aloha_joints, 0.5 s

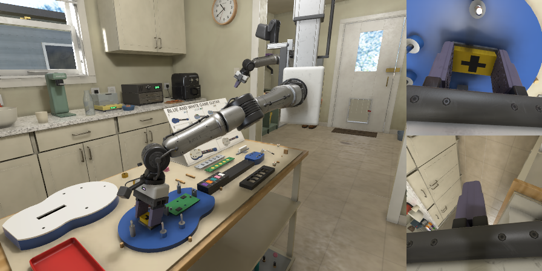R joints -16 121 24 121 96 -57 -42, 481 -366 333, 52 0 -85, -85 0 -52, 0. L joints 84 77 -120 32 113 -58 -150, 347 889 45, 6 25 -97, 97 -25 0, 51. Torso joints 334. Base. Camera -45 1314 436, 42 -86 -27, -90 -43 -3
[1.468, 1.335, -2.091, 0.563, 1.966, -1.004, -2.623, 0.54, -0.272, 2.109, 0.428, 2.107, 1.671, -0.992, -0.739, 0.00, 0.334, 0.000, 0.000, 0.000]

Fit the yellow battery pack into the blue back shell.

[1.467, 1.336, -2.091, 0.564, 1.966, -1.004, -2.622, 0.66, -0.272, 2.108, 0.427, 2.108, 1.671, -0.992, -0.738, 0.00, 0.334, 0.000, 0.000, 0.000]
